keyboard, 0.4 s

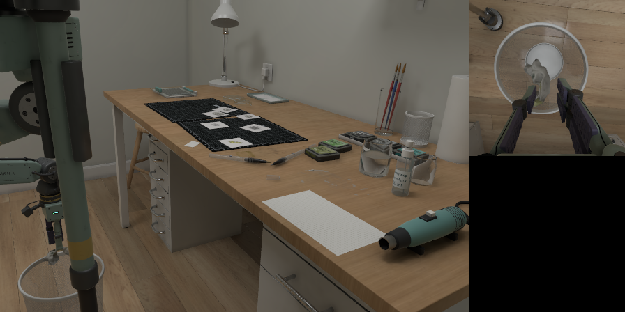R -544 700 1084, 0 100 0, -58 0 82, 35. Camera 1101, 1 34 94, 100 -4 0

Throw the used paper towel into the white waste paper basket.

> r2 z17
